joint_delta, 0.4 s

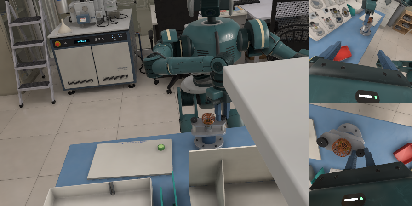R joints 97 17 -82 68 -87 101 -150, 546 -78 120, 0 1 -100, -37 93 1, 24. L joints 41 47 -5 110 -78 85 -29, 463 206 205, 32 -83 -46, -94 -34 -4, 110. Torso joints 314. Camera 1476 -317 719, -88 0 -48, 6 99 -10

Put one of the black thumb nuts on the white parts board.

R504497499493501505495496
